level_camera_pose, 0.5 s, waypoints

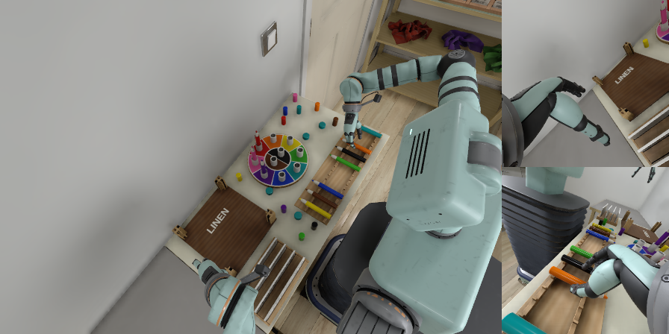R 290 887 562, 39 87 -29, -60 0 -80, 22, tips 13 16 105, 13 64 106, 5 37 63. L -160 678 77, 0 100 0, 80 0 -60, 81, tips 13 10 103, 18 -89 104, 3 -90 105. Base. Camera 1684, -11 87 47, 99 12 0
R573722391539587471440500420022t500500500i500500500m500500500 L460669269500600500580500440081t500500500i500500500m500500500 B500500500

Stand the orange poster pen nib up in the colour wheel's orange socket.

R573727391539587471440500420014t500505500i500493500
